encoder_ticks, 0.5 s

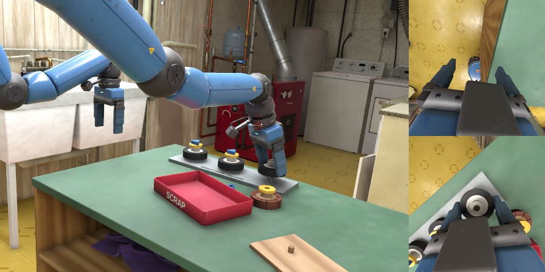R joints 0 46 43 -8 -70 24, 753 -242 57, 32 -13 -94, -38 -93 0, 75. L joints 3 22 92 0 -114 -3, 555 241 87, 0 0 -100, 0 -100 0, 94. Torso joints 713. Base. Camera -130 -800 385, 71 66 -25, 69 -72 8
2046,2568,2539,1958,1248,2320,75,2083,2298,3096,2048,750,2013,94,713,0,0,2048

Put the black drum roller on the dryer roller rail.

2046,2583,2474,1955,1295,2327,88,2083,2298,3096,2048,750,2013,94,713,0,0,2048
